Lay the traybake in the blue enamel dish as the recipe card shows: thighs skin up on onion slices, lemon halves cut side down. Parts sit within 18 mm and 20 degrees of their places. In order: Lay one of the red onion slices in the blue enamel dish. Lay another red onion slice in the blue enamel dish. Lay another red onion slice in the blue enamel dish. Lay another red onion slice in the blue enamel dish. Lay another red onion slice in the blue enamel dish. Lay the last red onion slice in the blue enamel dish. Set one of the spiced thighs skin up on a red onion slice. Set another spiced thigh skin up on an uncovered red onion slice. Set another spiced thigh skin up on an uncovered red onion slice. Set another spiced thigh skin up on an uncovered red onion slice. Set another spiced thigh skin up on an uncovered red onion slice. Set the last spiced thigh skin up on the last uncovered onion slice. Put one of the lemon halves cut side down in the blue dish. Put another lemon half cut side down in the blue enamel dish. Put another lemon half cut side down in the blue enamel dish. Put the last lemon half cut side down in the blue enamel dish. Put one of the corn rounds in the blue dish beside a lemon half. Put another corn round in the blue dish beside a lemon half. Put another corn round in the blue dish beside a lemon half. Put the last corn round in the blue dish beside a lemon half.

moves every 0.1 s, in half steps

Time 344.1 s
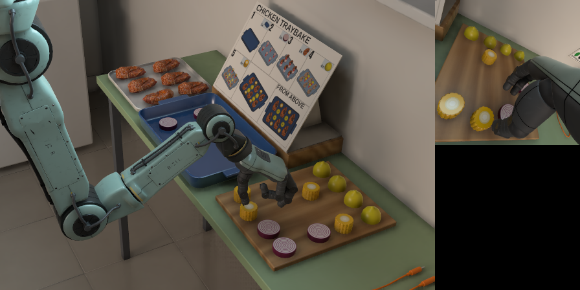C534 R528743544500600501600500508065t520514648i531598650m508598650r487548580e427722507

R516506438
R509508461
R503504484
hold
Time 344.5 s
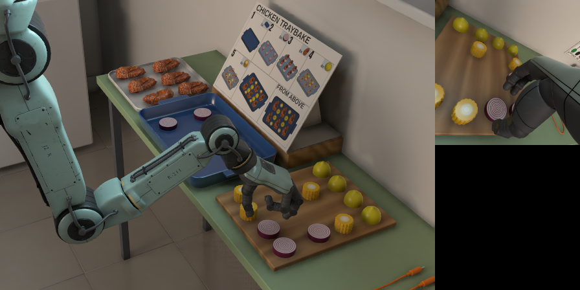C534 R530744537500600500600500508065t520514648i531598650m508598650r487548580e426723504

hold
R504516501
R506532502
R502540501
